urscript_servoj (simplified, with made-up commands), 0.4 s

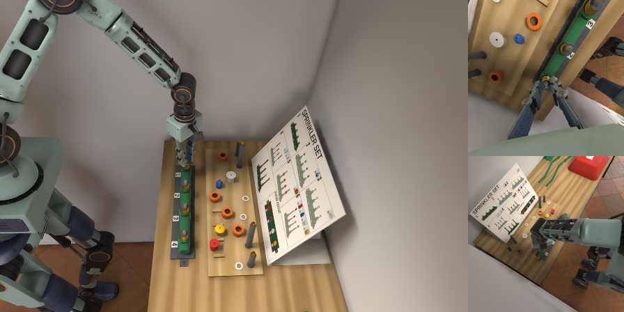R joints -52 42 -35 108 35 42 41, 457 202 93, -1 0 -100, -70 -72 0, 21. Torso joints 412. Base. Camera 507 -563 912, 10 69 -72, 100 -6 8
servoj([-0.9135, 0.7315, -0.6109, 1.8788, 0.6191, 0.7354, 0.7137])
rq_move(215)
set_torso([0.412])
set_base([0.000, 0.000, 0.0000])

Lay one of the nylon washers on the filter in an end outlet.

servoj([-0.9205, 0.7300, -0.6141, 1.8841, 0.6174, 0.7259, 0.7177])
rq_move(187)
